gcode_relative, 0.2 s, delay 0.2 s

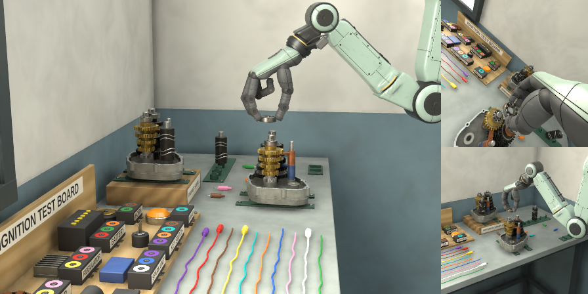R 507 104 224, 1 1 -100, 99 13 1, 33, tips 19 30 149, 31 82 150, 8 82 150, -13 52 68. Base. Camera 430 1606 457, 12 -97 -21, -99 -13 0

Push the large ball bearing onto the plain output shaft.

G91 G1 X-1.4 Y-5.6 Z-15.8 A0.2 B0.2 C-0.2 S18.1
